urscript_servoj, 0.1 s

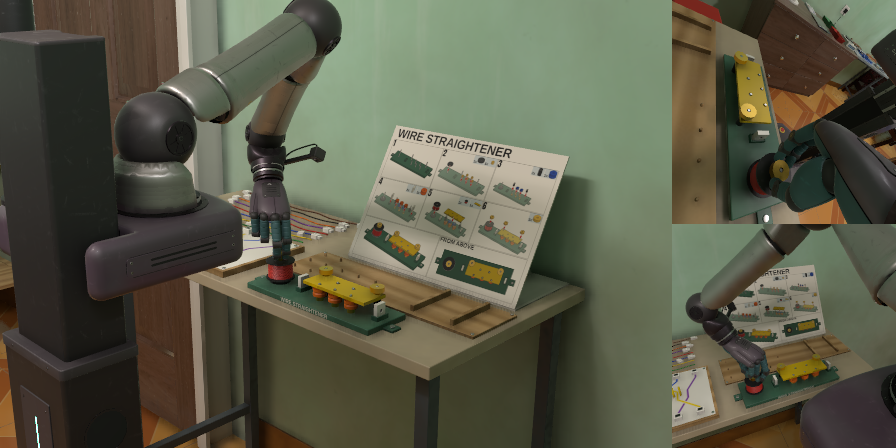R joints -4 69 43 86 -48 86 -170, 434 168 67, 0 0 -100, -59 -81 0, 18, tips 16 31 124, 24 65 125, 6 65 125, -10 40 64, -21 40 57. Torso joints 766. Base. Camera -634 -1068 632, 67 68 -30, 71 -70 0
servoj([-0.0695, 1.1960, 0.7460, 1.4934, -0.8460, 1.4925, -2.9591])
rq_move(207)
set_thumb([0.016, 0.031, 0.124])
set_index([0.024, 0.065, 0.125])
set_middle([0.006, 0.065, 0.125])
set_ring([-0.010, 0.040, 0.064])
set_little([-0.021, 0.040, 0.057])
set_torso([0.766])
set_base([0.000, 0.000, 0.0000])

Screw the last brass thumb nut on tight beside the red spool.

servoj([-0.0389, 1.2081, 0.7460, 1.4561, -0.7544, 1.4904, -2.8558])
rq_move(246)
set_thumb([0.018, 0.056, 0.114])
set_index([0.022, 0.051, 0.121])
set_middle([0.006, 0.052, 0.120])
set_ring([-0.010, 0.040, 0.061])
set_little([-0.020, 0.040, 0.056])
set_base([0.000, 0.000, 0.0002])
